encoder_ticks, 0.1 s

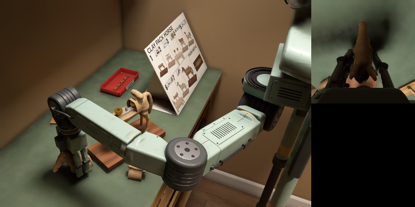R joints -75 95 86 87 85 94 99, 711 291 40, 0 0 -100, 93 -38 0, 51. Torso joints 606. Base. Camera 228 809 792, 31 -74 -60, -91 -41 2
1196,3126,3027,3043,3018,3121,3176,51,606,0,0,2048

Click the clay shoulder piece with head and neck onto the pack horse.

1201,3167,2991,3029,2979,3160,3177,43,607,0,0,2048
